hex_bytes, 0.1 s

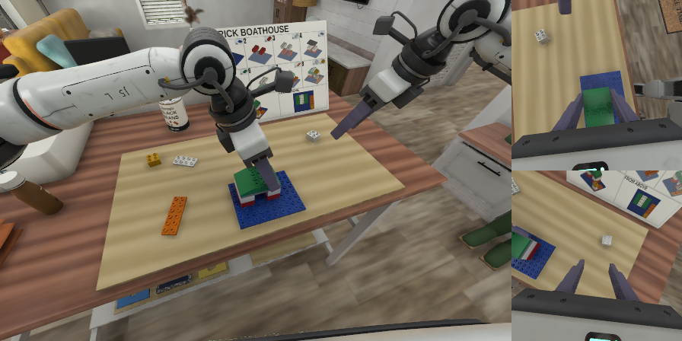R 228 284 399, -23 93 30, 79 -1 62, 60. L 28 326 283, 34 94 10, 31 0 -95, 63. Base. Camera 405, 0 75 67, 100 0 0

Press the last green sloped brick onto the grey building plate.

8008008008008008008898128017CA80581B80296C800800800
